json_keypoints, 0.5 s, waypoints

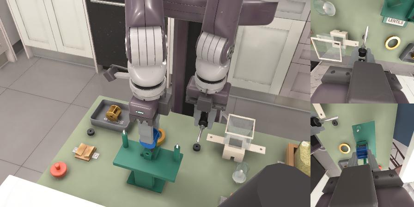R 499 -7 153, -1 0 -100, 100 -1 -1, 32. L 381 98 101, -1 0 -100, -1 -100 0, 23. Base. Camera 902 146 647, -69 -24 -69, -32 95 -1
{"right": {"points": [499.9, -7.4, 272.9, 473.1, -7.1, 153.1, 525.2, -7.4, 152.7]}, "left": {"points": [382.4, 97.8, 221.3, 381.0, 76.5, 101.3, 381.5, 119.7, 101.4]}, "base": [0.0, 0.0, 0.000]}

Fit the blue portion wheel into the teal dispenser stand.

{"right": {"points": [499.5, -7.0, 268.5, 476.8, -6.7, 148.6, 520.8, -7.0, 148.4]}, "left": {"points": [382.7, 98.2, 221.4, 381.3, 88.4, 101.3, 381.5, 108.4, 101.4]}, "base": [0.1, 0.0, 0.000]}
